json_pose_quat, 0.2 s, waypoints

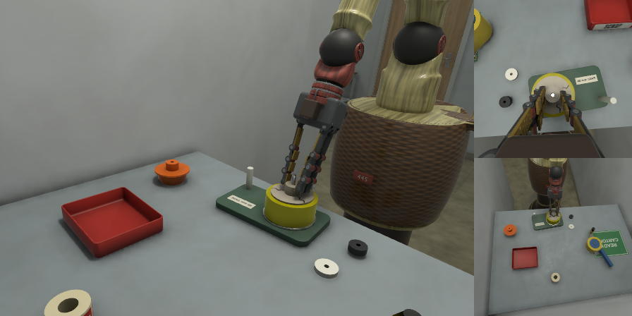R 556 14 103, 35 1 -94, 2 -100 0, 32. Base. Camera 1083 379 396, -64 -67 -37, -74 67 6
{"arm": {"position": [0.556, 0.014, 0.103], "rotation": [0.002, -0.984, -0.011, -0.176], "gripper": 0.032}, "base": [0.000, 0.000, 0.000]}

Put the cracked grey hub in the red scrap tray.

{"arm": {"position": [0.557, 0.014, 0.121], "gripper": 0.022}}
